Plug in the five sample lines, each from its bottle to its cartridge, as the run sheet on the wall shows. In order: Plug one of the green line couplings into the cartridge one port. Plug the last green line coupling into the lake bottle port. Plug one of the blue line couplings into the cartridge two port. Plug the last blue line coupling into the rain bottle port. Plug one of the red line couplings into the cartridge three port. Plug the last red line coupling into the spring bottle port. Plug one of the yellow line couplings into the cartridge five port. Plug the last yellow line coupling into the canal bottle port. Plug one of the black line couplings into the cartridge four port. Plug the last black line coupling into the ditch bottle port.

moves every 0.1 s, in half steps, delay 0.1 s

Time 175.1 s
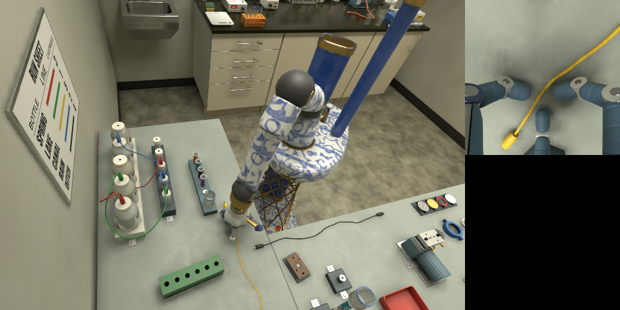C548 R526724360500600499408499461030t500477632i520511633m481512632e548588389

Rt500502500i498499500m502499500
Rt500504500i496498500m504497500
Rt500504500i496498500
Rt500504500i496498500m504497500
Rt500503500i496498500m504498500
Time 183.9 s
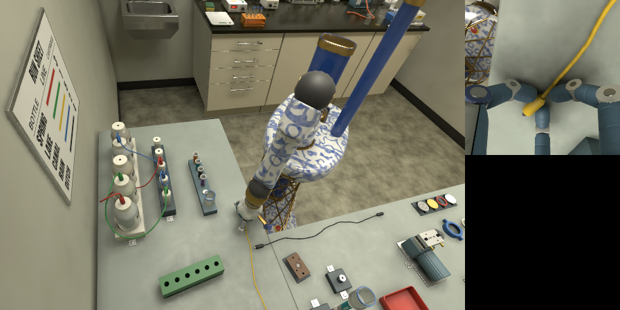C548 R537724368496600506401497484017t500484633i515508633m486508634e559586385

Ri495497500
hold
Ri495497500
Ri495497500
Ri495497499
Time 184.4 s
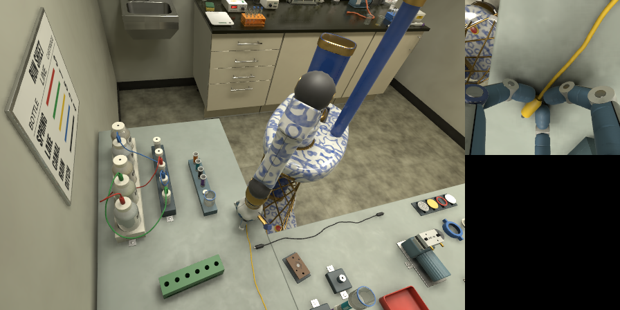C548 R537725368496600506401497484014t500482632i508505633m486509632e559586385

Ri495497499
Ri495497499
Ri496498500
Rt500502500i499499499m502499499
Rt500505498i496498496m506497497
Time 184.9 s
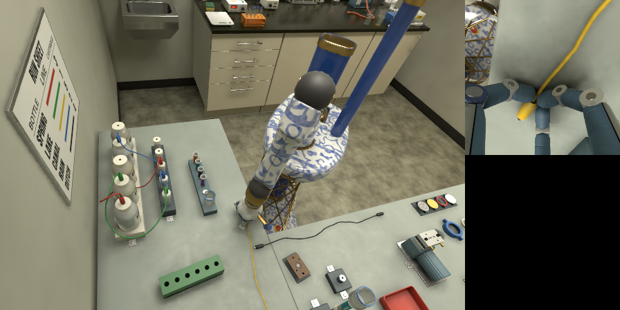C548 R537725368496600507401497484008t500482632i502501632m486509632e559586385

Rt500505500i498499500m504498500
Rt500505501m503498501
Rt500505501i501500501m503498502
Rt500501499m504497500
R500498500t500500499m505496499
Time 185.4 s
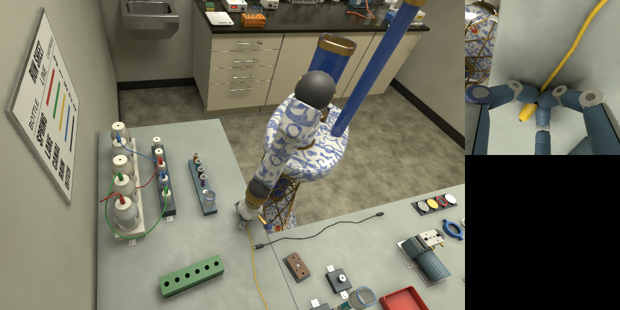C548 R537724368496600506401497484004t500486634i502502633m489507634e559586385

R500492500m506496498
R500480500
R500470500m506496498
R500460500
R500454500m506496498
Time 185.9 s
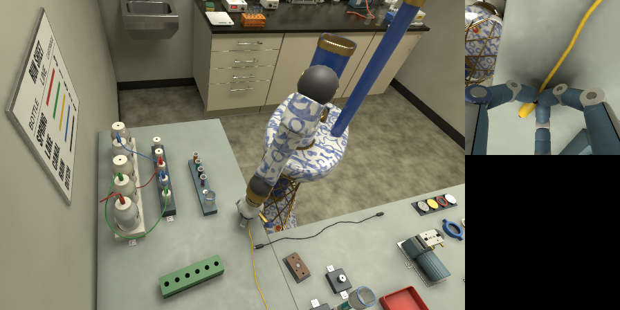C548 R537720368496600506401497484003t500485634i504501633m492505634e560583387

R501468501m506496498
Rm507496498
Rt500503498i496500497m504497496
Rt500506497i493498495m507496494
R497494503
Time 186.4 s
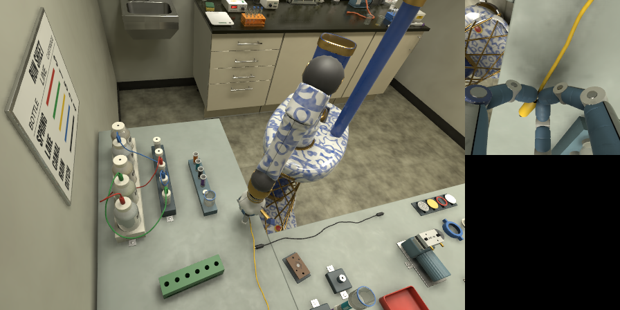C548 R537715368496600507401497484002t500485633i505500634m494504635e563578390

R489468523499504499500
R478440548499510499500
R466438578499516501500
R456454597500518503500t500505497i492497495m507495494
R452468604501520501500t500506496i491497494m508494493
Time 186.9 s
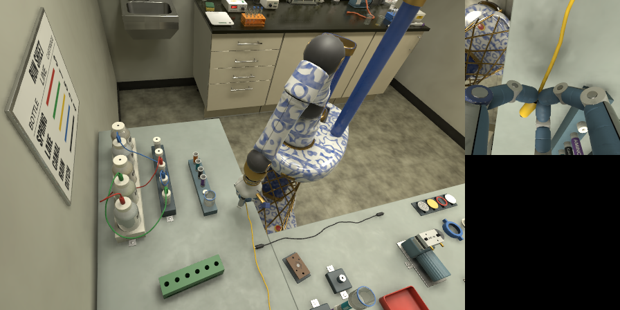C548 R532704380496600505400496492002t500486633i505501634m494504635e563571401

R449472609500522500500t500507496i490496493m509494492
R450474608500522500500t500507495i489496492m510493491
R450478608501520501500t500508495i488495491m511493491
R449482609500520503500
R450484611500520503500
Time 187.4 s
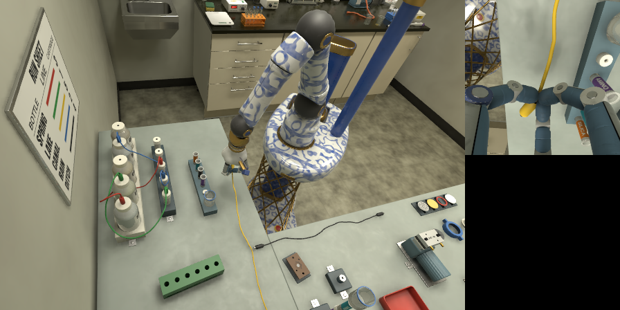C548 R519697409496600506401496511001t500486633i505500633m494504634e558564418

R456484614500522503500m511493491
R462486614500520503500
R470486616501520504500
R476486619501520504500
R484486619501520504500
